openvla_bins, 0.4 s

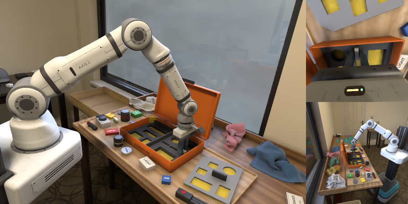R 137 222 1003, -4 92 39, -72 25 -65, 18. Camera 645, 5 -92 -39

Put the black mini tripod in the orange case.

129 113 119 128 128 128 41
